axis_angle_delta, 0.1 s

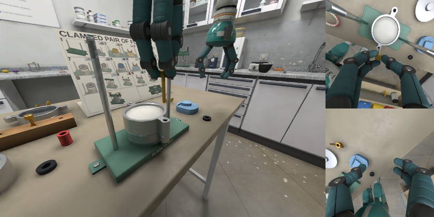R 435 -419 127, 1 0 -100, -51 -86 -1, 62, tips 0 -40 145, 12 39 146, -12 40 147. L 331 -144 163, 1 0 -100, 55 -83 0, 3, tips 0 11 145, 12 -13 147, -12 -5 146. Base. Head -32 24. Camera 184 -49 174, 78 -48 -41, -52 -85 0

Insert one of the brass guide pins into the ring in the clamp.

right position: 0.0 0.0 0.0; gripper: 6.3; thumb: 0.0 0.0 0.0; index: 0.0 0.0 0.0; middle: 0.0 0.0 0.0
left position: -0.5 -0.2 -2.0; rotation: -0.74 0.47 0.47 0.4; gripper: 0.0; thumb: 0.0 -0.7 -0.3; index: 0.0 0.9 -0.3; middle: 0.0 0.1 -0.1
